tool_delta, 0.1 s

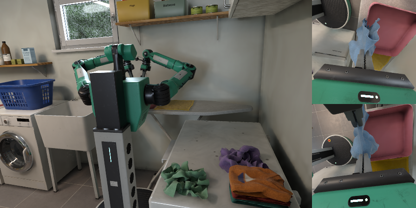R -125 255 1779, -27 96 8, 25 -1 97, 2. L -216 257 1803, 25 97 -7, 25 0 97, 2. Base. Camera 551, -2 26 97, 100 6 0

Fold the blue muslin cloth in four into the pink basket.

R499507501500500500500 L500508501500500500499 B500500500
